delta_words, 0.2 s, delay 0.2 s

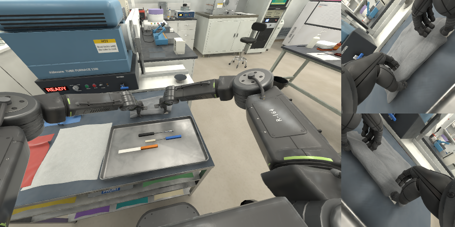R -42 490 502, 0 100 1, -39 -1 92, 29, tips 12 22 103, 18 65 105, 4 63 105, -10 59 102, -23 61 92. L -179 492 475, 0 100 1, -2 1 -100, 39, tips 13 -15 104, 18 -68 105, 4 -66 105, -11 -63 102, -23 -63 92. Base. Camera 507, 0 72 69, 100 0 0

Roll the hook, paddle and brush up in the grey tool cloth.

R right 5 down 2 near 23 tipaway 0 close 17t501503500i500494500m500498500r500498500l500499500 L right 4 up 1 near 22 tipaway 0 close 15t500493499i500505499m500501499r501502500l500500500 B500500500
